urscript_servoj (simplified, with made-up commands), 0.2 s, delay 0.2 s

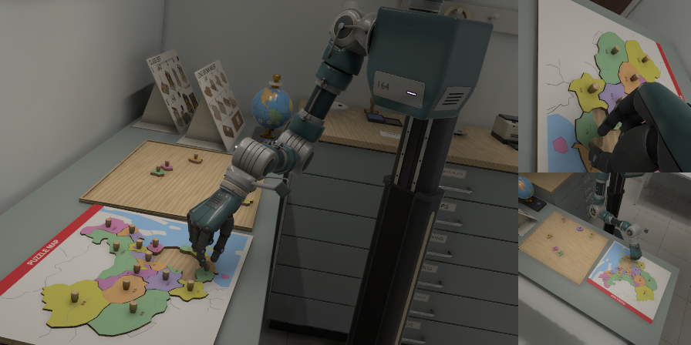R joints 12 12 -28 101 1 -70 23, 524 -43 45, 2 -1 -100, 99 15 2, 7, tips 15 31 124, 16 62 125, 7 44 65, -10 42 58, -21 41 53. Torso joints 778. Base. Camera 1080 677 564, -63 -70 -33, -76 63 14
servoj([0.2032, 0.2070, -0.4955, 1.7585, 0.0190, -1.2188, 0.3934])
rq_move(237)
set_thumb([0.015, 0.031, 0.124])
set_index([0.016, 0.062, 0.125])
set_middle([0.007, 0.044, 0.065])
set_ring([-0.010, 0.042, 0.058])
set_little([-0.021, 0.041, 0.053])
set_torso([0.778])
set_base([0.000, 0.000, 0.0000])

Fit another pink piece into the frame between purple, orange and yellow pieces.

servoj([0.1899, 0.2624, -0.4510, 1.8746, 0.0793, -1.2995, 0.3665])
rq_move(230)
set_thumb([0.015, 0.029, 0.124])
set_index([0.015, 0.064, 0.125])
set_middle([0.007, 0.044, 0.073])
set_ring([-0.009, 0.039, 0.063])
set_little([-0.021, 0.038, 0.056])
set_base([0.000, 0.000, 0.0004])
